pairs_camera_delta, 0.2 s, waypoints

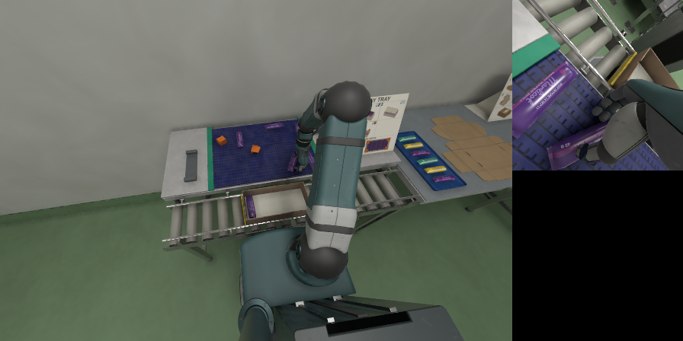R 216 -48 898, -16 20 97, 16 97 -17, 51, tips 15 14 124, 21 79 125, 4 80 126. Base. Head -7 56. Camera 1610, 0 -56 -83

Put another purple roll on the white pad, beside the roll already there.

position x=-27 y=-5 z=+6 rotation rx=-6.0 ry=-2.4 rz=-2.6 grip=-1 thumb thumb_x=+0 thumb_y=+0 thumb_z=+0 middle middle_x=+0 middle_y=+1 middle_z=+0 | base forward=+0 left=+0 turn_left=+0.0
